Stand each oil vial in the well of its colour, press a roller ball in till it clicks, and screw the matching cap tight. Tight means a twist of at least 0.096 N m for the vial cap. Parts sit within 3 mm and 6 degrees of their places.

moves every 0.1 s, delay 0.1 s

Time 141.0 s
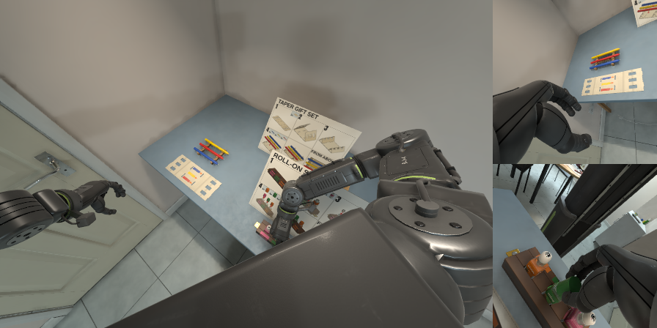C555 R532665284501600500457500410016t512525604i521553605m505553605r492533551l483533546e594575310 L409609294500600500505500400036t513485604i520437605m506437605r492466555l482468550e373546207

R500500500501567500500
R500499499500561501500r499501498l500501499
R499499499500555502500
R500499498500549502500
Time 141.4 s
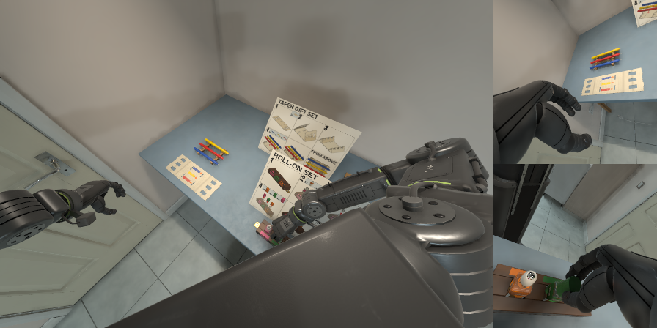C555 R533666284502600500408502461016t512525604i521553605m505553605r492534549l482533544e606572300 L409609294500600500505500400036t513485604i520437605m506437605r492466555l482468550e373546207

R500499498500548502500
R500500499501548501500
R500500500501552501500e514518452
R500500500502558501500
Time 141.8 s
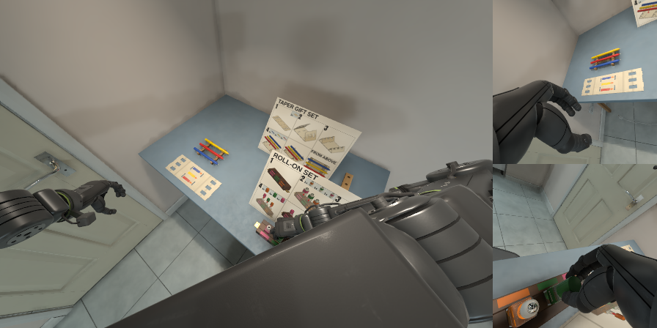C555 R532666284501600498401501513016t512525604i521553605m505553605r491534548l482534544e612574288 L408609294500600500505500400036t513485604i520437605m506437605r492466555l482468550e373546207

R500499501502564501500
R501499501502567500500e497537440
R501499501502569500500
R501500500502569499500
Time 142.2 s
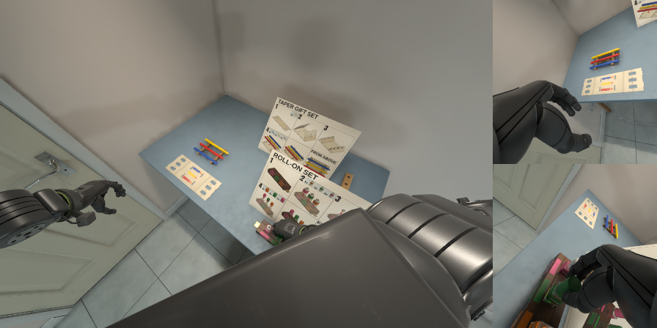C555 R532665284500600498432501573016t512525604i521553605m505553605r491534548l482534544e614582271 L408609294500600500505500400036t513485604i520437605m506437605r492466555l482468550e373546207

R500499500502568499500e465551419
R499499500501568499500t506524491i497487495m500488495r500501499l500501499e446550399
R500499499501568499500e421545382
R501500499501569499500t512524491i498490496r500501499e392535376
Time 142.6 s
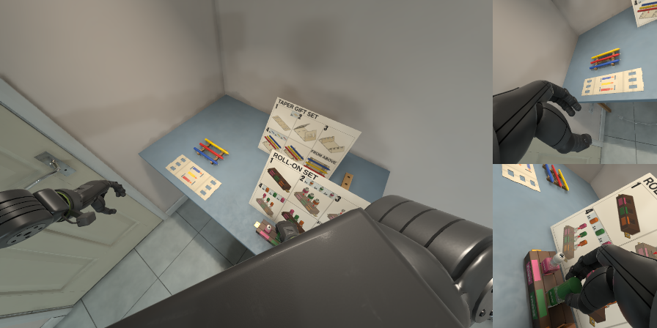C555 R532665285499600500501500600014t506525603i520550605m506554605r492535548l482534543e605598247 L408609294500600500505500400036t513485604i520437605m506437605r492466555l482468550e373546207

R503500497500560498500t515524491m498486494r500501499l500501500e388521399
R503500497500540498500
Rt519524491r500501500
Rt520524491i497492497m499484493
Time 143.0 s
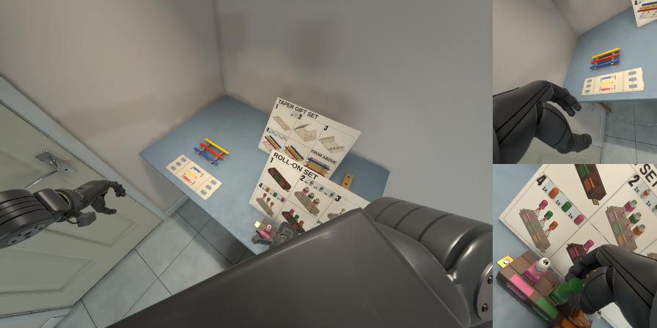C555 R533666285500600500557500582014t505526603i521548604m505556606r492536547l482535543e576607215 L409609294500600500505500400036t513485604i520437605m506437605r492466555l482468550e374546208

hold
Rt503518493i498493498m500483493
Rt496510496i499492497m500490496e496499496
Rt495502499i500496498m500497498r500500501l500499501
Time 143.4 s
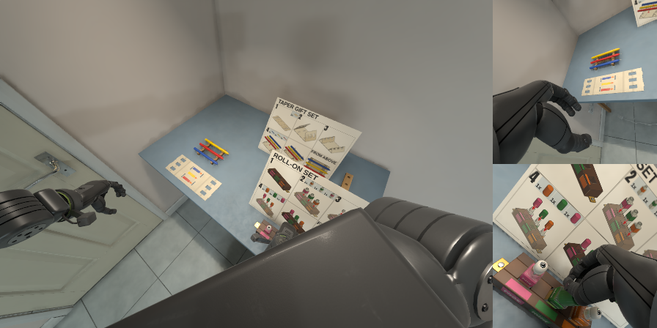C555 R533666285500600500560500580000t521540600i518547604m505546603r492536547l482535543e571607211 L408609294500600500505500400036t513485604i520437605m506437605r492466555l482468550e373546207

R500499496500501500500t493489503i501506501m501507501r500497503l501498503e491498492
Rt493479504i501513501m501514501r500498505l501498506e492498493
R501500497500498500500t493477505i501513502m501514502l500499504
R502500498500485500500t493477503r500500503
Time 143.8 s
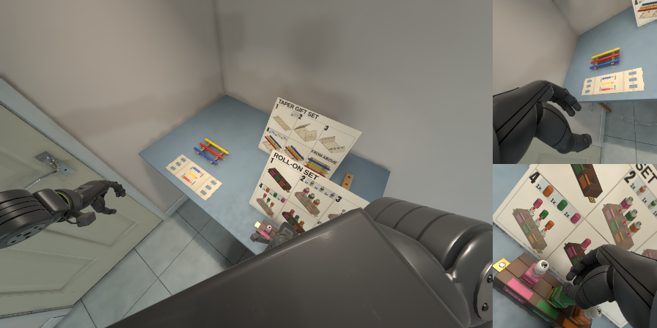C555 R533665284500600500560500580013t517530602i520555605m505556604r492534551l482533547e570607210 L409609294500600500505500400036t513485604i520437605m506437605r492466555l482468550e374546207

R502500499500469500500t493483501i500504500l500500501
R502500500500457500500t498496500r500500502l500500501
R502500500500451500500t501503500l500500501e570480536
R501500500500449501500r500500502l500500501
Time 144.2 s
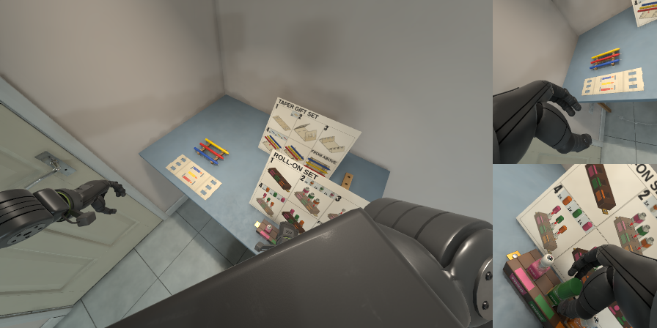C555 R533665285501600500531499595037t511512605i520561605m506562605r492534554l482533549e579604213 L409609294500600500505500400036t513485604i520437605m506437605r492466555l482468550e373546208

R501500499499450501500
R501500499499463501500l501500501
R501500499499478501500t500501500
hold
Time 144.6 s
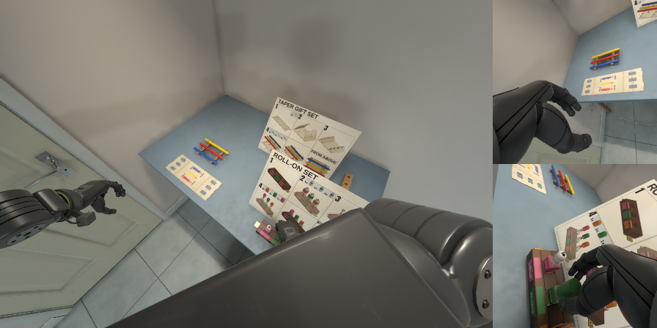C555 R532666284500600500481500598033t512516605i520562605m506562605r492534555l482533550e600597227 L408609294500600500505500400036t513485604i520437605m506437605r492466555l482468550e373546207

hold
hold
hold
R501500500500501500500t500505500i500495500m500494500
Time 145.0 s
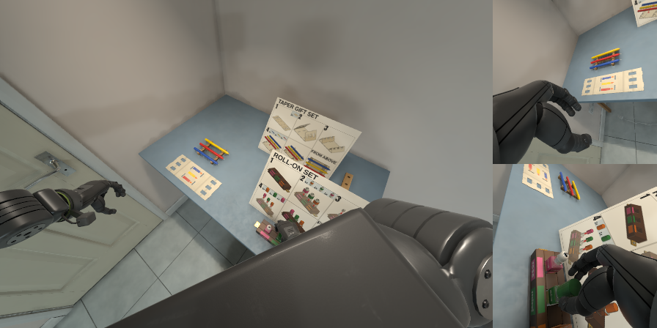C555 R533666284500600500477500597032t512517605i520562605m506562605r492534555l482533550e603596231 L409609294500600500505500400036t513485604i520437605m506437605r492466555l482468550e373546208

Rt500511500i500489500m500489500
Rt500512500i500488500m500488500
Rt500504499i500498499m499498499
Rt501512496i499498498m499495497r500500499l500500499
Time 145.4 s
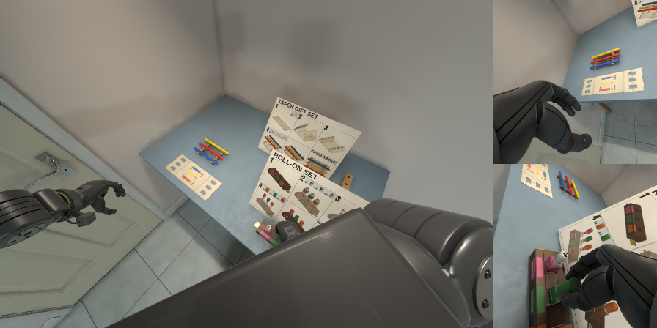C555 R533665284500600500478500597018t512523605i520552606m506554607r492534555l482533550e602596230 L408609294500600500505500400036t513485604i520437605m506437605r492466555l482468550e373546208

Rt502522492i499494497m499491495r500500497l500500498
Rt503524491i498490497m500488495
R500499500501502500500t502519493l501500498
R500499500501516500500t501515495i499494498m500489496r500500498l501500498
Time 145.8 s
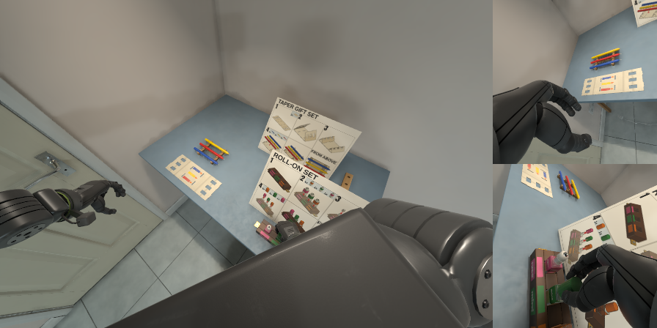C555 R533666284500600500478500597016t513526604i520552605m506555605r492534553l482533548e602596230 L409609294500600500505500400036t513485604i520437605m506437605r492466555l482468550e373546208

R501499500500532500500r500500498e462516463
R501499500500544500500t502517494i499494498r500500498l500500498
R501499499500549499500t504520493i499493498m498487495r500500498l500500498
R500500499500551499500t506522492i499492498m498486494r500500498e427521461
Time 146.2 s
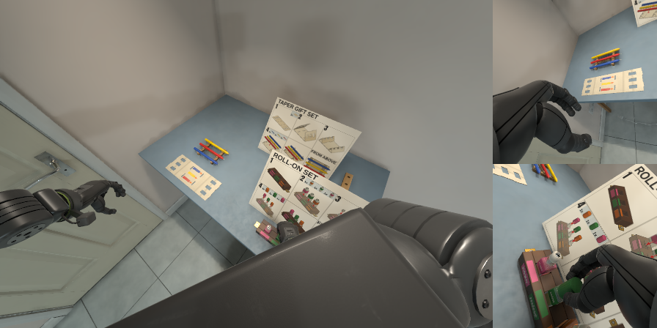C555 R533666285499600500511500599016t509525604i520551604m506556606r492533551l483533546e593600221 L408609294500600500505500400036t513485604i520437605m506437605r492466555l482468550e373546208

R500500499500549499500t508523491m499484493r500501498l500500498
R500500499500536500500t508524491m499483492
Rm499481492l500501499
R502500499500508499500t501515494i499496498r499501499l500501499
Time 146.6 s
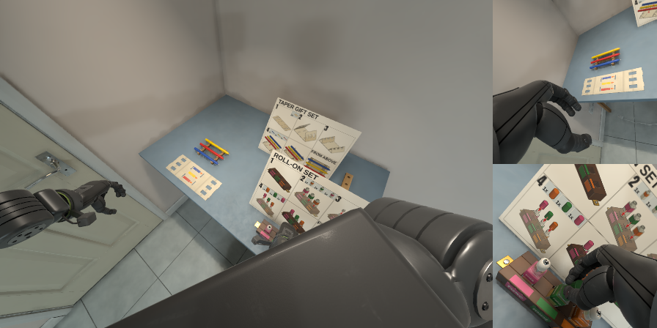C555 R533666285500600500557500582002t516535601i519545603m506555606r492534548l482533544e572606210 L409609294500600500505500400036t513485604i520437605m506437605r492466555l482468550e374546208

Rt498512495i499494498m499487495
Rt498511495i499492497l500501499
R502500497500500500500m498491496r500501499
Rt498509496i499494498m499492496r500501500
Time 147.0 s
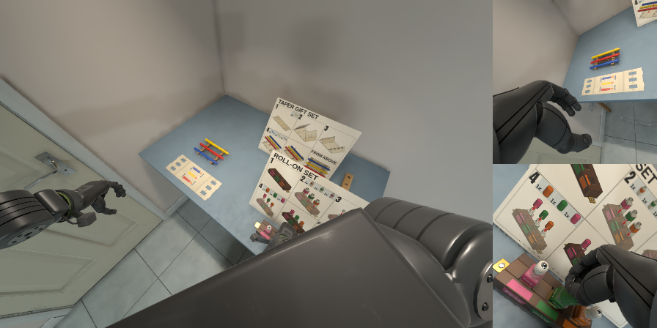C555 R533666285501600500560499580000t517540600i520547604m505548604r491535548l482535543e568607209 L409609294500600500505500400036t513485604i520437605m506437605r492466555l482468550e373546207

Rt497495501i500503500m500501499r500500503l500500502
Rt496480504i500512501m500512501r500498507l501498506
Rt496475504i501515501m500515501r500499505l500499505
Rt495471504i500513501m500514501
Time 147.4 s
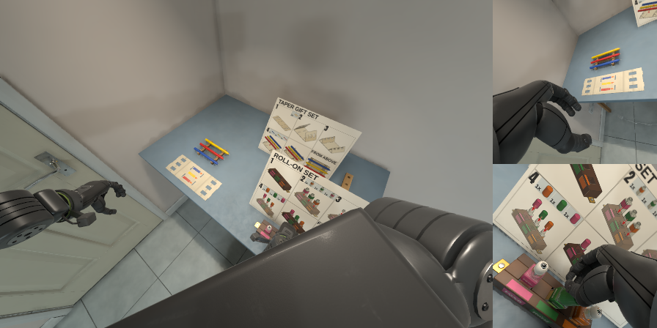C555 R533665285500600500561500580006t517535601i520554604m505554604r491534552l482534546e568607209 L409609294500600500505500400036t513485604i520437605m506437605r492466555l482468550e373546207

Rt494476502m500506501r500500502l500500501
R501494499t496488500m500502500l500500501
R501483500t499500500e492495490
R501474500t501506500r500500501l500500501e488492486
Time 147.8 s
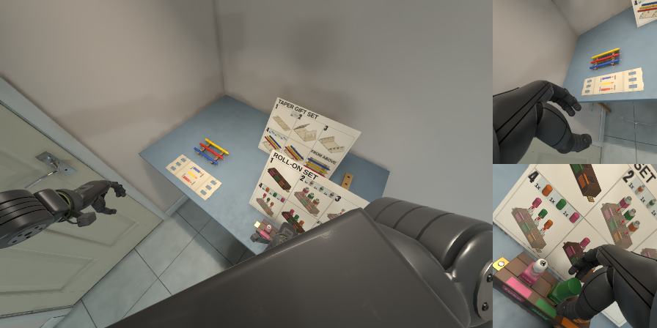C555 R533665285500600500560500580043t511509604i520564605m505564605r491534554l482534549e568607210 L409609294500600500505500400036t513485604i520437605m506437605r492466555l482468550e373546208

R501470500
R501475500
R501485500
hold
